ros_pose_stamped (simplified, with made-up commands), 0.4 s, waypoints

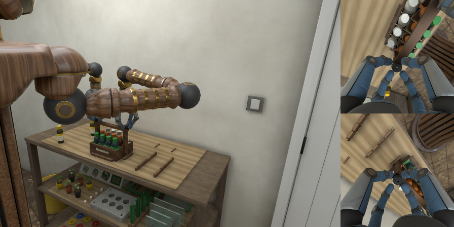R 556 -102 1049, 0 0 -100, -8 100 0, 39, tips 0 -29 179, 29 -1 178, 2 29 178, -28 2 179. L 555 108 1050, 0 0 -100, -27 -96 0, 37, tips 0 28 178, 29 -3 179, -1 -28 178, -27 -3 177. Base. Camera -371 -839 1497, 85 42 -30, 46 -89 5
right_pose: {position: {x: 0.5558, y: -0.1020, z: 1.0489}, orientation: {x: 0.041, y: -0.999, z: -0.001, w: 0.001}}
right_gripper: {position: 0.0386}
right_thumb: {thumb_x: 0.0000, thumb_y: -0.0292, thumb_z: 0.1789}
right_index: {index_x: 0.0291, index_y: -0.0011, index_z: 0.1782}
right_middle: {middle_x: 0.0016, middle_y: 0.0290, middle_z: 0.1783}
right_ring: {ring_x: -0.0284, ring_y: 0.0015, ring_z: 0.1787}
left_pose: {position: {x: 0.5553, y: 0.1076, z: 1.0499}, orientation: {x: -0.990, y: 0.139, z: 0.001, w: 0.002}}
left_gripper: {position: 0.0365}
left_thumb: {thumb_x: 0.0000, thumb_y: 0.0285, thumb_z: 0.1784}
left_index: {index_x: 0.0289, index_y: -0.0030, index_z: 0.1789}
left_middle: {middle_x: -0.0013, middle_y: -0.0276, middle_z: 0.1777}
left_ring: {ring_x: -0.0269, ring_y: -0.0034, ring_z: 0.1771}
base: {forward: 0.0000, left: 0.0000, turn_left: 0.000}

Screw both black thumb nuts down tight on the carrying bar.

right_pose: {position: {x: 0.5550, y: -0.1023, z: 1.0560}, orientation: {x: 0.041, y: -0.999, z: -0.001, w: 0.001}}
right_gripper: {position: 0.0456}
right_thumb: {thumb_x: 0.0000, thumb_y: -0.0324, thumb_z: 0.1787}
right_index: {index_x: 0.0327, index_y: -0.0001, index_z: 0.1792}
right_middle: {middle_x: 0.0000, middle_y: 0.0327, middle_z: 0.1787}
right_ring: {ring_x: -0.0333, ring_y: -0.0002, ring_z: 0.1786}
left_pose: {position: {x: 0.5557, y: 0.1073, z: 1.0570}, orientation: {x: -0.991, y: 0.137, z: 0.001, w: 0.002}}
left_gripper: {position: 0.0461}
left_thumb: {thumb_x: 0.0000, thumb_y: 0.0331, thumb_z: 0.1784}
left_index: {index_x: 0.0333, index_y: 0.0002, index_z: 0.1788}
left_middle: {middle_x: 0.0003, middle_y: -0.0327, middle_z: 0.1790}
left_ring: {ring_x: -0.0323, ring_y: 0.0000, ring_z: 0.1788}
base: {forward: -0.0001, left: 0.0001, turn_left: 0.000}
